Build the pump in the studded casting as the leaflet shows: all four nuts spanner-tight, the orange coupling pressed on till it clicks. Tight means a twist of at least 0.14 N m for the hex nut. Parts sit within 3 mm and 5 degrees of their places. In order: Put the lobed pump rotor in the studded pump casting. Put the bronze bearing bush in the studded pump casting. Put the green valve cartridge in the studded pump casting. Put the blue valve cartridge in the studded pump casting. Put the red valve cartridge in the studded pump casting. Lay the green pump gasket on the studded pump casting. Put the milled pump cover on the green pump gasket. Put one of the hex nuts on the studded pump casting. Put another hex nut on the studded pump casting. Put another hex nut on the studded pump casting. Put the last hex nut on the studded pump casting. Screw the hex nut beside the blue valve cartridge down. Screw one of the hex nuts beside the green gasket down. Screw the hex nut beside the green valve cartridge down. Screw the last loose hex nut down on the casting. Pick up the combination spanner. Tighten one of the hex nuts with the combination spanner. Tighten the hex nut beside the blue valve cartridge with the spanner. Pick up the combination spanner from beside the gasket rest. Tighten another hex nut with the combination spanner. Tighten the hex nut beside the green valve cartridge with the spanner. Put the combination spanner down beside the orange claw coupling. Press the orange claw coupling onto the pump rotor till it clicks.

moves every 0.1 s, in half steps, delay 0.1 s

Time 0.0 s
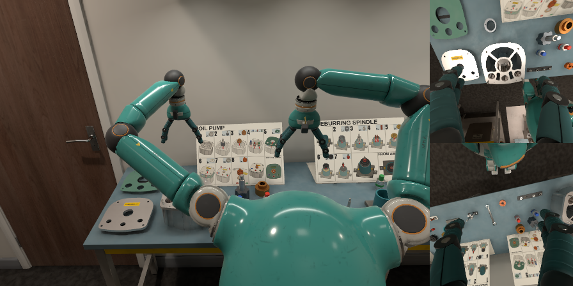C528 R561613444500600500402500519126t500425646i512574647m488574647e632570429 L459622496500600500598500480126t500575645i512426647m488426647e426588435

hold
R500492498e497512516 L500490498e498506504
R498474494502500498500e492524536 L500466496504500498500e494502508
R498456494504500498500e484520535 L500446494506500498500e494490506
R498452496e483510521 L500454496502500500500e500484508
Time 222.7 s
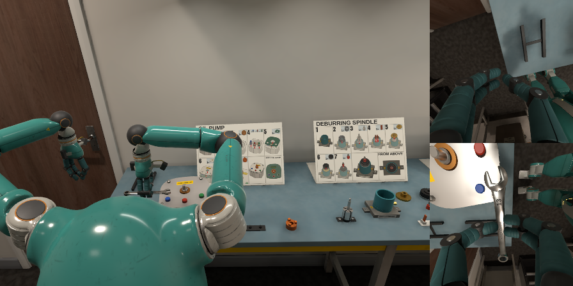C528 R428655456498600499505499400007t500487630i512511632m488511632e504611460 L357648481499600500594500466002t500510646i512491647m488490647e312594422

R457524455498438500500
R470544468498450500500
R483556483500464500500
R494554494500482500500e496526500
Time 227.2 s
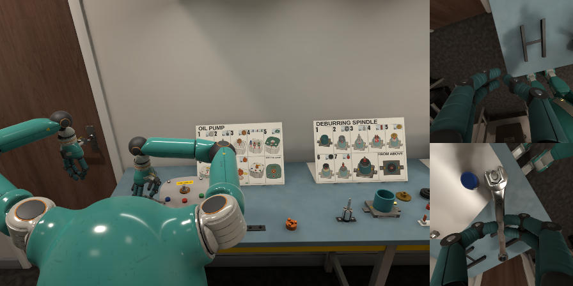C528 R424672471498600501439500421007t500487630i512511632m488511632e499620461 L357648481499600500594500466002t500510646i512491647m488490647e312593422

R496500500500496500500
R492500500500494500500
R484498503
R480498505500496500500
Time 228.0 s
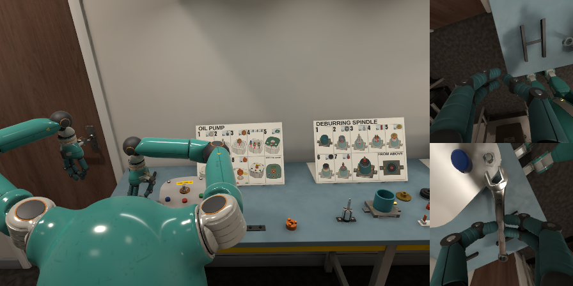C528 R418672470498600501448499415007t500487630i512511632m488511632e494620461 L357648481499600500594500466002t500510646i512491647m488490647e312593422

R488498473500464500500
R492500471500462500500
R494500470500462500500
R496500470500464500500
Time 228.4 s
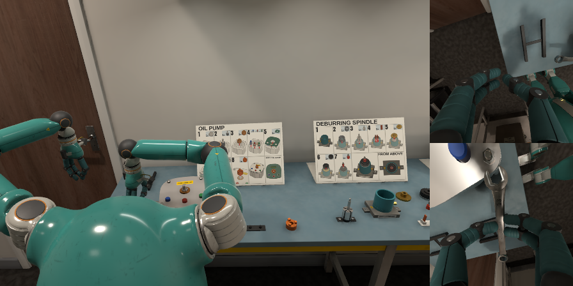C528 R416672465498600500473500404007t500487630i512511632m488511632e492620461 L357648481499600500594500466002t500510646i512491647m488490647e312593422

R498500472500464500500
R502500472500464500500
R504500470498462500500
R506500470498462498500
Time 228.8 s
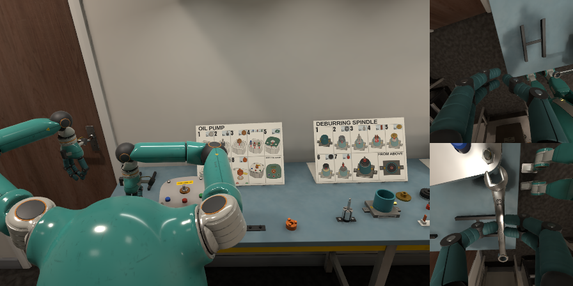C528 R416672458497600500501500400007t500487630i512511632m488511632e492621461 L357648481499600500594500466002t500510646i512491647m488490647e312593422

R508500472500464498500e504494500
R508500472500464500500e506494500
R510498473500464500500
R511500477498466500500
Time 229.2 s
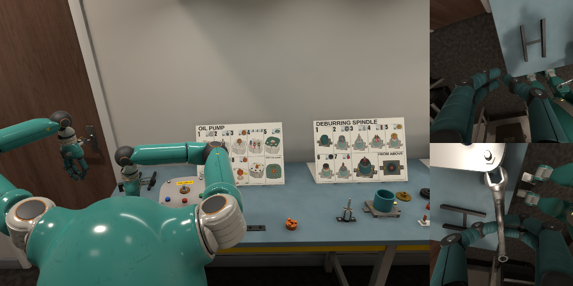C528 R418672452498600499529500404007t500487630i512511632m488511632e492620461 L357648481499600500594500466002t500510646i512491647m488490647e312593422

R511500489498478500500
R510502501
R508502504
R506500506
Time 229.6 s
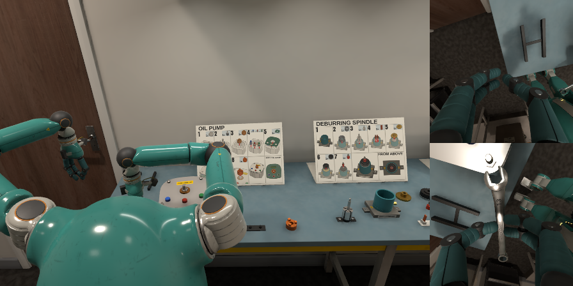C528 R420672450498600498541499409007t500487630i512511632m488511632e494621461 L357648481499600500594500466002t500510646i512491647m488490647e312593422

R506500506
R508500506
R508500506
R509498509
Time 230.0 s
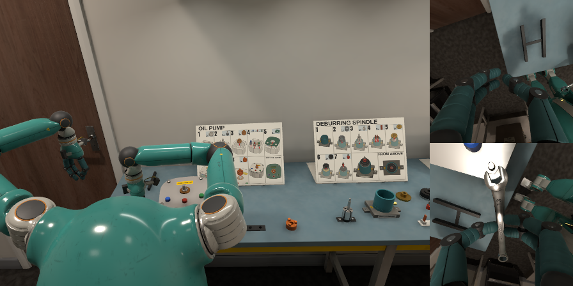C528 R421672451498600498541499409007t500487630i512511632m488511632e496621461 L357648481499600500594500466002t500510646i512491647m488490647e312593422

R509498509
R508500508502502500500
R501500512502514500500
R495500516500528500500
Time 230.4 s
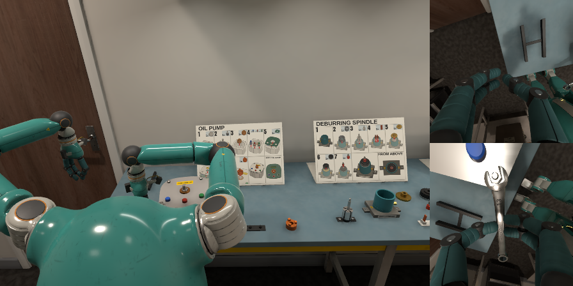C528 R423672453498600499539500408007t500487630i512511632m488511632e498621461 L357648481499600500594500466002t500510646i512491647m488490647e312593422

R493500522500536500500
R495500522500536500500
R497500522500536500500
R497498522500536500500m500491494
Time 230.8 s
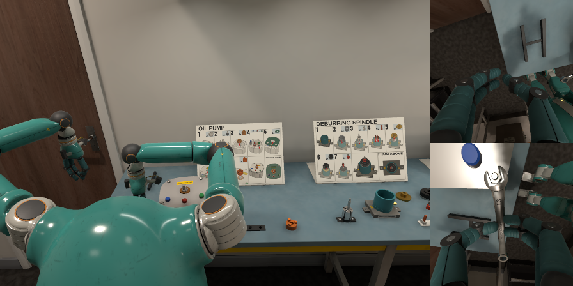C528 R421672457498600499515500401007t500487630i512511632m488511632e497621461 L357648481499600500594500466002t500510646i512491647m488490647e312593422

R499498522500536500500
R501500522502536500500
R503500522502536500500
R503500522500536500500
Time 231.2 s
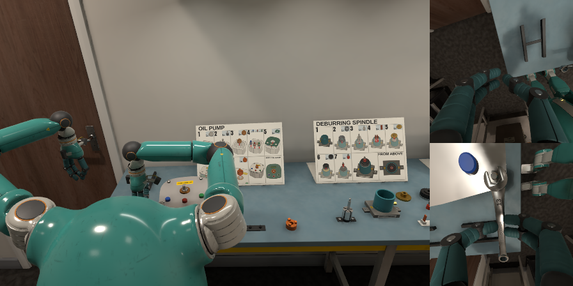C528 R421672462498600500488500401007t500487630i512511632m488511632e497621461 L357648481499600500594500466002t500510646i512491647m488490647e312593422

R505500522500536502500
R507500522500536502500
R509498523500536500500e506492500
R509500521500536500500e506492500
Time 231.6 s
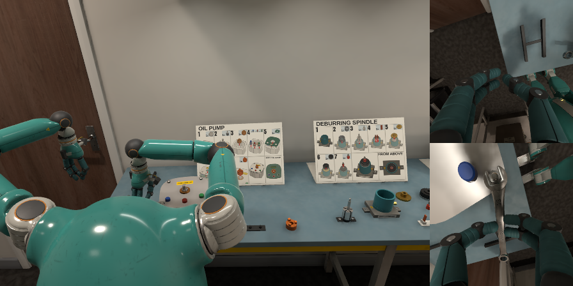C528 R422672466497600500462499408007t500487630i512511632m488511632e497621461 L357648481499600500594500466002t500510646i512491647m488490647e312593422

R511500521502536500500
R511500521502534500500
R509500515500522500500
hold
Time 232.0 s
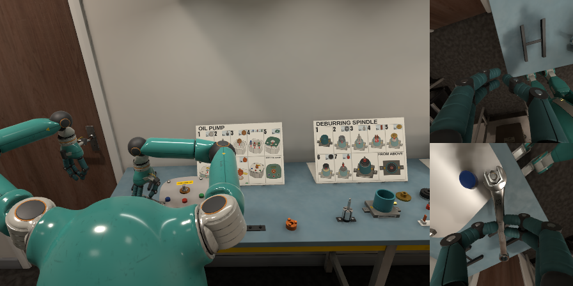C528 R424672470498600501440500420007t500487630i512511631m488511632e499620461 L357648481499600500594500466002t500510646i512491647m488490647e312594422

hold
hold
R500500500500496500500
R496500498500492500500
R492500498500492500500
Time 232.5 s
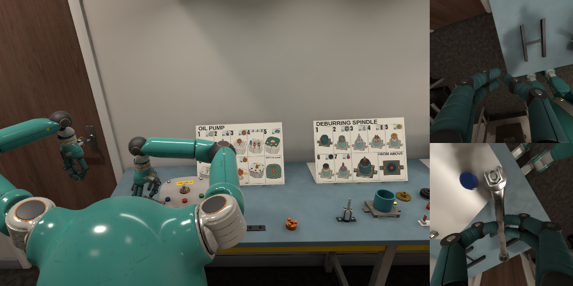C528 R424672470498600501440499420007t500487630i512511632m488511632e499620461 L357648481499600500594500466002t500510646i512491647m488490647e312594422

R490498499500492500500
R484498501
R480496503500496500500
R480492503
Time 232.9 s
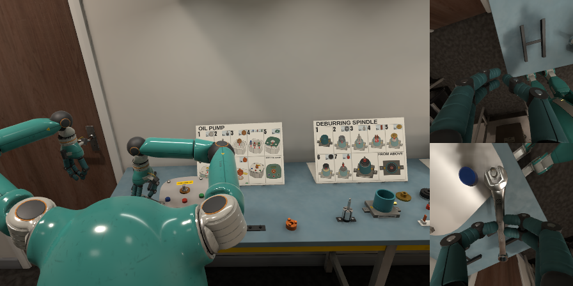C528 R422672470498600501444499417007t500487630i512511631m488511631e497620461 L357648481499600500594501466002t500510646i512491647m488490647e312594422

R484486505500498500500
R489480517500492500500
R494476534500482500500
R495476544500464500500
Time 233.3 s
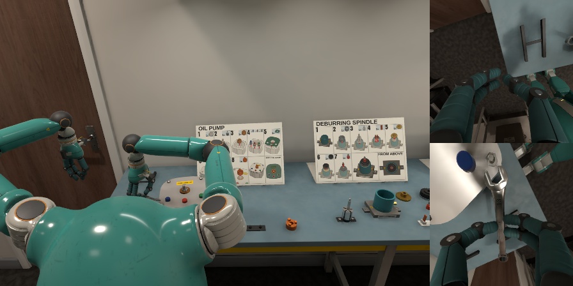C528 R418669472498600501447500415007t500486630i512511631m488511631e493619461 L357648481499600500594500466002t500510646i512491647m488490647e312594422

R495478550500450500500
R493480552500446500500
R493486552500444500500
R495502546502444500500
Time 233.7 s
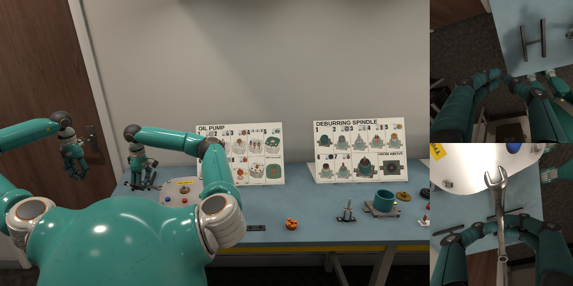C528 R417664483498600500477499403007t500486630i512511631m488511631e489616460 L357648481499600500594501466002t500510646i512491647m488490647e312594422

R496520538502448500500
R499528522500462500500
R500528506502476500500
R500520500
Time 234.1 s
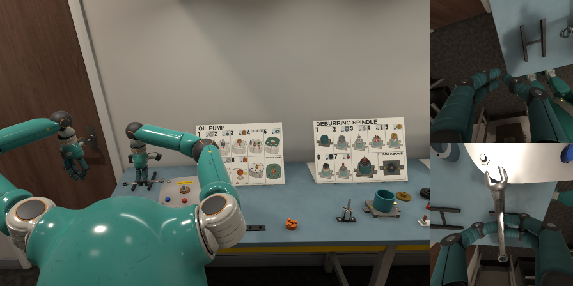C528 R416667491498600499513499401007t500486630i512511631m488511631e485617460 L357648481499600500594500466002t500510646i512491647m488490647e312594422

R500512500
R500504500500500500500
hold
hold
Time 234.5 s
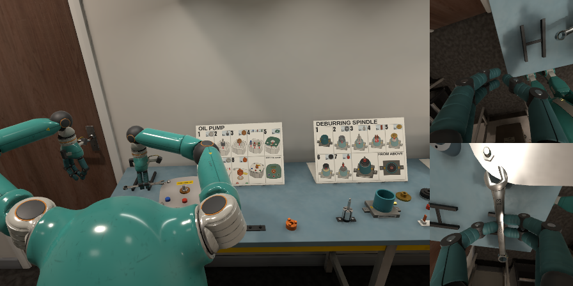C528 R416670491498600500518500402007t500486630i512511631m488511631e485619460 L357648481499600500594500466002t500510646i512491647m488490647e312594422

R504504502498500498500
R508510502
R510510505
R510504505e508494500
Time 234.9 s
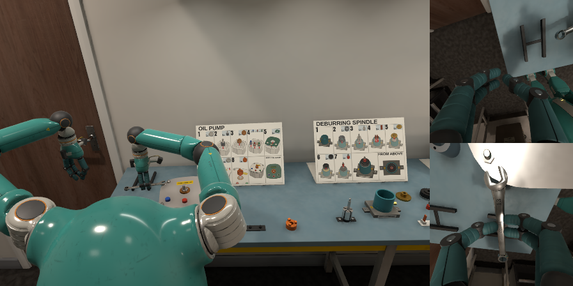C528 R417672491499600499518499402007t500486630i512511631m488511631e485620460 L357648481499600500594500466002t500510646i512491647m488490647e312594422

R510500505
R508500504
R506502502
R508500504
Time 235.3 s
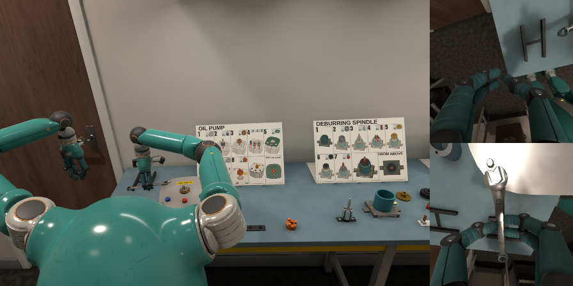C528 R419672492498600499518499402007t500486630i512511631m488511631e487619460 L357648481499600500594500466002t500510646i512491647m488490647e312593422

R512500507
R514500507
R516500507
R517500509500502498500i500493495m500492496
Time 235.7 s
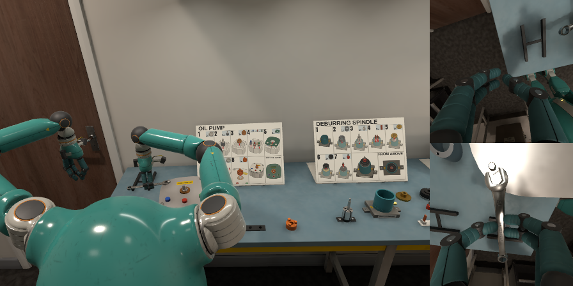C528 R420672493498600499519499402007t500486630i512511632m488511631e488619460 L357648481500600500594500466002t500510646i512491647m488490647e312593422

R517500517500514498500
R511500523500528500500
R507500524500534500500
R505500524502534498500
